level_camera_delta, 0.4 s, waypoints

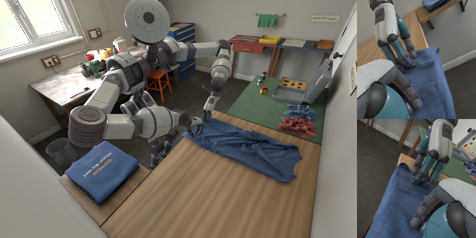R 47 773 788, 3 100 3, 80 -4 60, 22, tips 22 38 153, 30 80 154, 6 81 154. L 151 774 930, -2 100 -3, 43 4 90, 24, tips 19 -36 152, 30 -80 155, 6 -80 154. Base. Camera 797, -5 63 77, 100 8 0

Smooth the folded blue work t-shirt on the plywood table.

R489502494500493500506t500494501m500500500 L484503511500502501501t505501501i501500500m499500500 B500500500
